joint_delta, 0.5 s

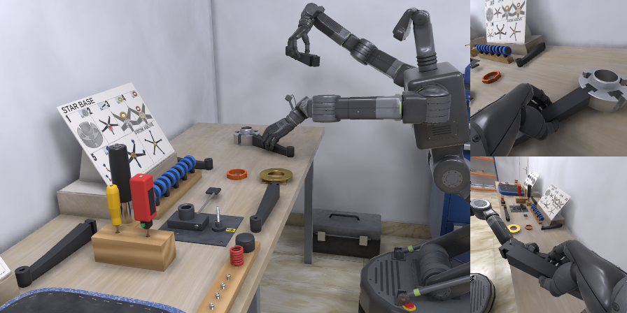R joints 125 44 -73 50 120 -103 -15, 554 -303 370, -26 28 -92, 71 70 1, 27, tips 17 27 124, 21 70 125, 4 68 125, -12 66 121, -28 65 109. L joints 100 0 -101 73 43 -79 137, 658 -72 28, 36 -32 -88, -71 -70 -4, 30, tips 18 -25 124, 20 -71 126, 4 -68 126, -12 -65 122, -28 -65 109. Torso joints 157. Base. Camera 259 1706 591, 28 -90 -32, -96 -28 -4

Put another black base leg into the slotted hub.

R501500500499500499500485t501531487i500484496m500489496r500495499 L499500500500501500501521t498512500i500490500m500489500r500486499l500483500 B500500500
